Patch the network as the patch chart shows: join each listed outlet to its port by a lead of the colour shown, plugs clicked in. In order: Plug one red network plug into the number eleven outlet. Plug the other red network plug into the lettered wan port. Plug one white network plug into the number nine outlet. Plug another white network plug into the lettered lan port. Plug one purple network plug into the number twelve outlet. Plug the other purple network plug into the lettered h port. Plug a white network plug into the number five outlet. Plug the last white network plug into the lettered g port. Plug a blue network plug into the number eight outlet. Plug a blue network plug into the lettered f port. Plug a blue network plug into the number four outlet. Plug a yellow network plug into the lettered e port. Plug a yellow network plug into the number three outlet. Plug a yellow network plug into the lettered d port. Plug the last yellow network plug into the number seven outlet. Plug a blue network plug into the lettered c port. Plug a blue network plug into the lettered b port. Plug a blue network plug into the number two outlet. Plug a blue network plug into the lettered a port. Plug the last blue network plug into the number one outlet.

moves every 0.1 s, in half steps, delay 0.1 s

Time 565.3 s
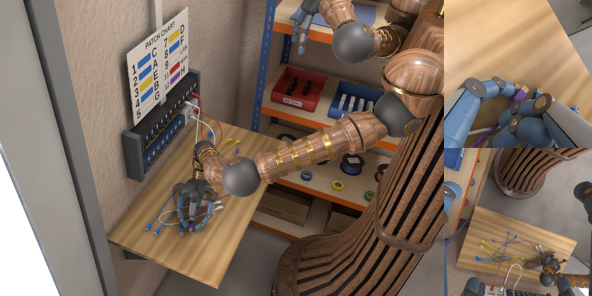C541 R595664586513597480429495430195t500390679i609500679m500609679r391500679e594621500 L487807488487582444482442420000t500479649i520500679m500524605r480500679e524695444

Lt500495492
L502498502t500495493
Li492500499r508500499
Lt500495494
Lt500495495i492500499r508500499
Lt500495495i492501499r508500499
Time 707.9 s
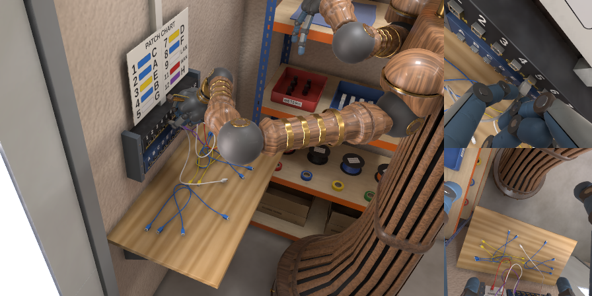C541 R595664586513597480429495430195t500390679i609500679m500609679r391500679e594621500 L469732547447582522425442532000t500479646i512500679m500524604r487500678e519652431

Lt500495496i488500495r510500497
Lr510500497
Li486500493r512501495
Lt500495492i484500490r516501491
Li484501490
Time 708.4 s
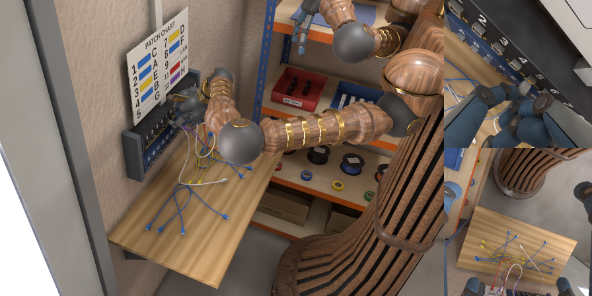C541 R595664586513597480429495430195t500390679i609500679m500609679r391500679e594621500 L469732547447582522425442532000t500479648i511500679m500524605r490499680e519652431

Lt500495492r516502490
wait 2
L500500504
L498500504
L494500505
L490500505t500495496i492501494r506501495
L489500507i490503493r507503495
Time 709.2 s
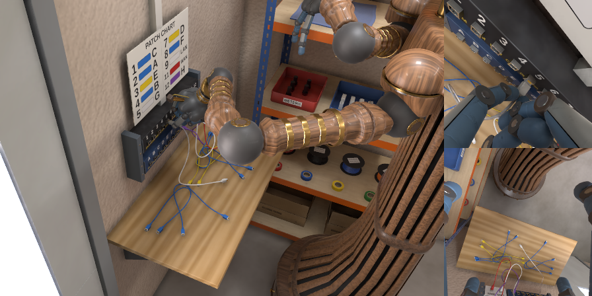C541 R595664586513597480429495430195t500390679i609500679m500609679r391500679e594621500 L469732547447582522425443532000t500479647i510499679m500525604r490498679e519652431

L487498507t500495493i487506492r509506494
L484496505i484509490r515509491
L482498506i484512490r516512490
L482498506
L481498508
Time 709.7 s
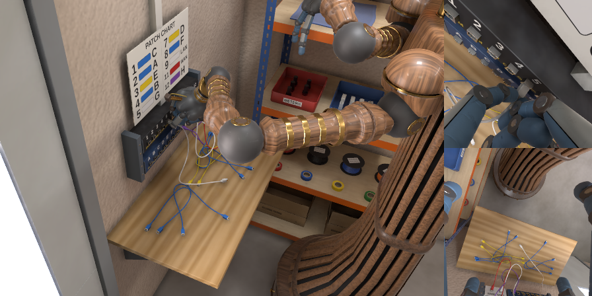C541 R595664586513597480429495430195t500390679i609500679m500609679r391500679e594621500 L467732548448582522424443532000t500479646i510497678m500524605r489497678e519652432

L477498508
L473498508
L473498508t500495496i491506497r510507496
L473500508i489512495r512512494
Li489512495r512512494
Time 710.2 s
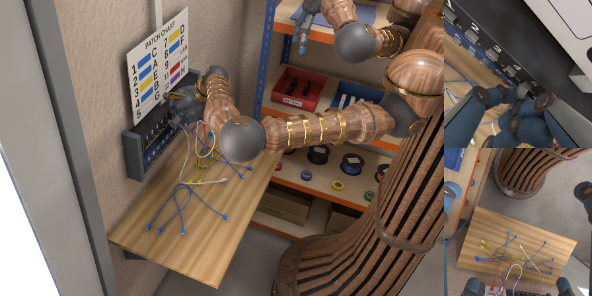C541 R595664586513597480429495430195t500390679i609500679m500609679r391500679e594621500 L466731548448583522424444532000t500479646i510494677m500525604r489494678e519652433

Lt500495492i487512494r513512493
Li486512493r514512493
Lt500495492i485512491r515512492
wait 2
L484506505
L490506503e500500500
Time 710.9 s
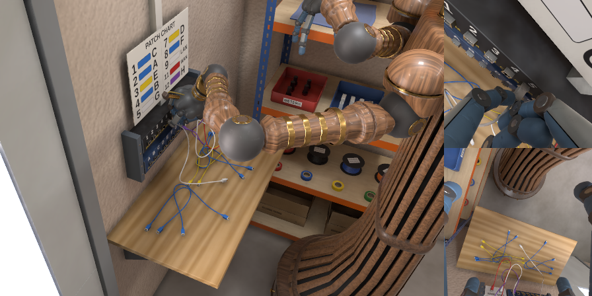C541 R595664586513597480429495430195t500390679i609500679m500609679r391500679e594621501 L466731549448583522424444532000t500479646i510490677m500524604r489490678e519652433

L498508500
L506510499
L510508499
L508506499
hold
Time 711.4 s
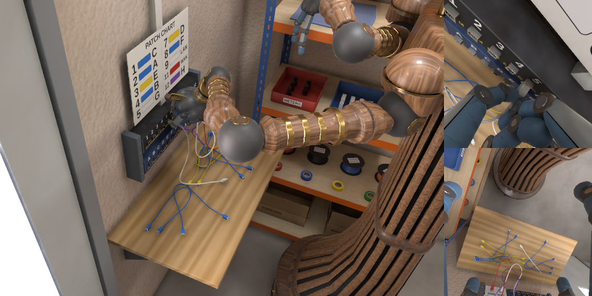C541 R594665586513597479429495430195t500390679i609500679m500609679r391500679e594621500 L468732548447582522424443532000t500479645i510499678m500524605r489499678e519652432

L502502502
Li491499496r510499495
Li487497493r514499492
Lt500495495i507499501r495499500
L502500502i508500501r492501501
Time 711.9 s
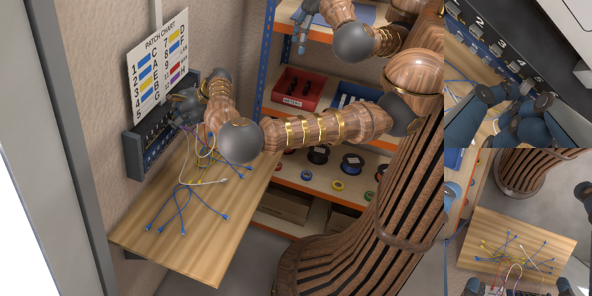C541 R595664586513597479429495430195t500390679i609500679m500609679r391500679e594621500 L468732548447582522425442532000t500479646i510500679m500524604r489500679e519652431

Lt500495496i508502501r492503501
Li508503501r492503501
Li506501500r496501500
Lt500495492i502499500r498499500
Lr500498500
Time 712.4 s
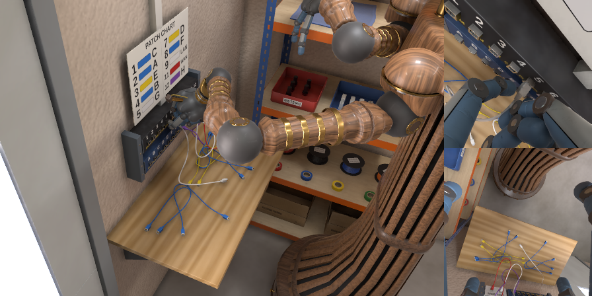C541 R594664586513597479429495430195t500390679i609500679m500609679r391500679e594621500 L468733548447582522425442532000t500479648i520502679m500524605r480502679e519652431

Lt500495492
hold
Lt500495494
Lt500495495
hold
Lt500495495
Lt500495496
hold
L504500502
Lt500495492
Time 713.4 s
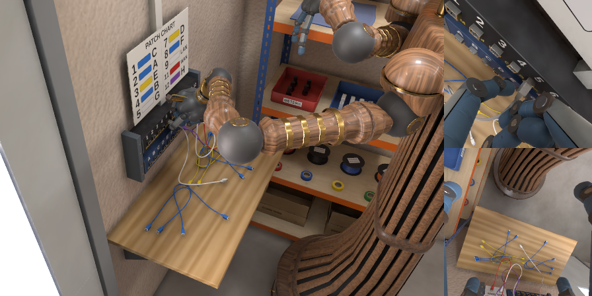C541 R595664586513597480429495430195t500390679i609500679m500609679r391500679e594621500 L468733548447582522425442532000t500479649i520500679m500524605r480500679e519652431

L506500501
Lt500495492
L504498500t500495493
hold
Lt500495494
Lt500495495i492500499r508500499
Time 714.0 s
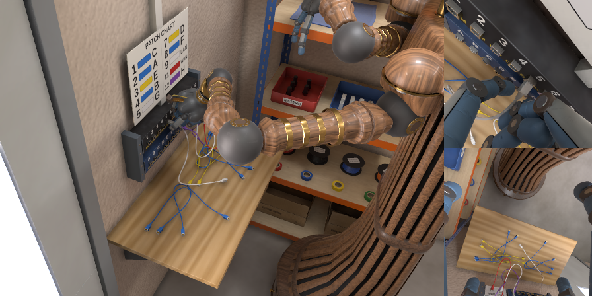C541 R595664586513597480429495430195t500390679i609500679m500609679r391500679e594621500 L469733547447582522425442532000t500479646i520500679m500524604r480500679e519652431

Lt500495495
Lt500495495i492500499r508500499
Li490500497r510500497
Lt500495492r509500497
Li489499495r511500495
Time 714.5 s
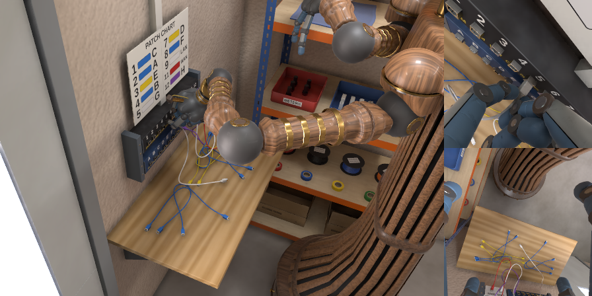C541 R595664586513597479429495430195t500390679i609500679m500609679r391500679e594621500 L469733547447582522425442532000t500479648i512500679m500524605r488500679e519652431

Lt500495492i487499494r513500494
Li486498492r515499492
Lt500495494i484498490r516499490
hold
Lt500495495r516500490
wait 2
L500498502
L498498504
L496498504
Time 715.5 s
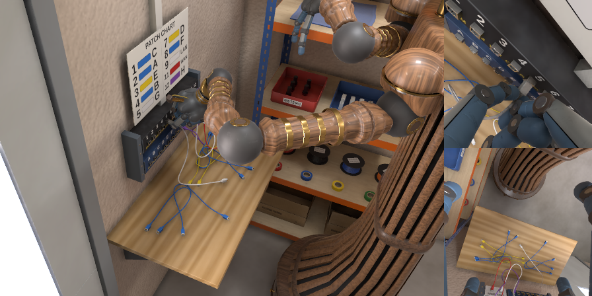C541 R595664586513597480429495430195t500390679i609500679m500609679r391500679e594621500 L468733548447582522425442532000t500479647i511500679m500524605r489499679e519652431

L494498505
L490498505
L488498505
L486500505
L484500505
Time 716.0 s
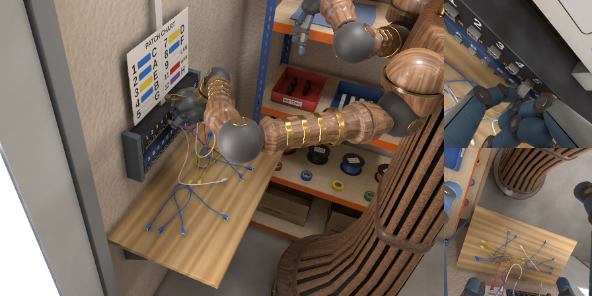C541 R595664586513597480429495430195t500390679i609500679m500609679r391500679e594621500 L467732548447582522424443532000t500479647i511495678m500524605r489495679e519652432

L484500505t500495495i492508496r507508496
L482500506i488512493r512512493
L478500506i485512492r516512490
L477500508t500495491i485512491
L475500508t500495492
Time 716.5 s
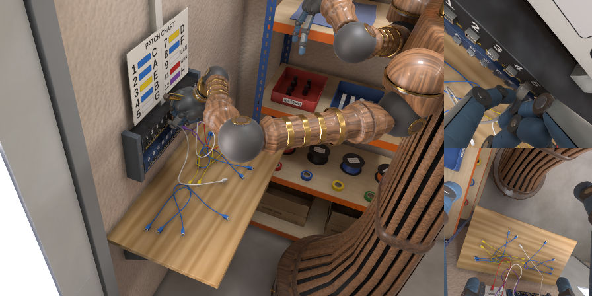C541 R595664586513597480429495430195t500390679i609500679m500609679r391500679e594621500 L466732548448583522424444532000t500479648i510493678m500524605r489493678e519652433

L475500508t500495492i485512491r515512491
hold
hold
hold
hold
